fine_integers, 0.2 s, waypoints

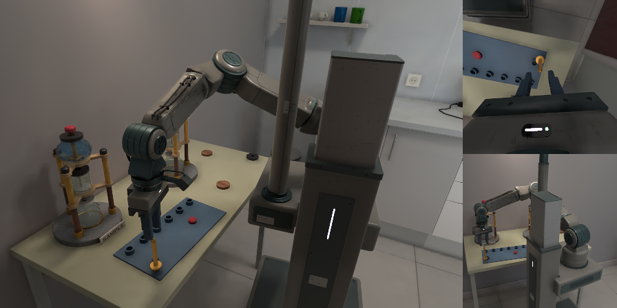R -345 400 140, 0 0 -100, -99 -12 0, 33. Base. Camera -848 70 622, 86 25 -44, 30 -95 4
-34455,39991,13996,-23447,20883,1,3340,0,0,0

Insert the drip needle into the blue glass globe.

-34460,40012,12776,-23449,20883,4,3340,-5,1,-1
